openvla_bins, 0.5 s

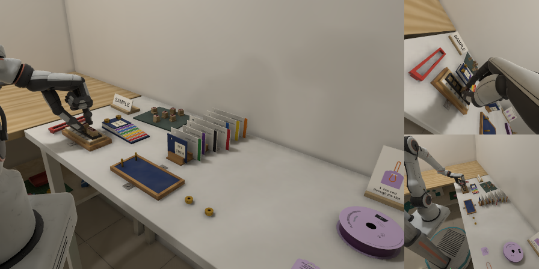R -364 -41 901, 42 84 36, 55 -55 63, 0, tips 32 48 177, 31 82 179, 8 57 91, -14 53 84, -30 53 77. Base. Camera 444, 4 -90 -44

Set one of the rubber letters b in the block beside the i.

126 131 129 125 118 147 1 126 127 129 128 128 128 128 128 128 128 128 128 128 128 128 128 128 128
